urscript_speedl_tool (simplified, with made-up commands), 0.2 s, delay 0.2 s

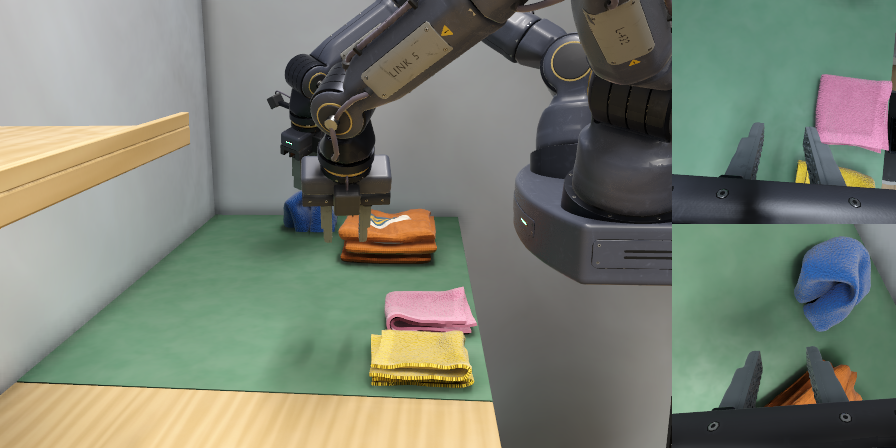R -66 269 1431, -5 93 36, 59 -27 77, 41. L 8 252 936, -1 84 54, 100 0 2, 36. Base. Camera 1192, 0 25 97, 100 2 0

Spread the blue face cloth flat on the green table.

right: speedl(in_tool([0.032, 0.024, 0.030, -0.07, -0.02, 0.07]), a=5)
right: rq_move(161)
left: speedl(in_tool([-0.004, -0.039, -0.031, 0.04, 0.21, -0.04]), a=5)
left: rq_move(180)
set_base([0.000, 0.000, 0.00])
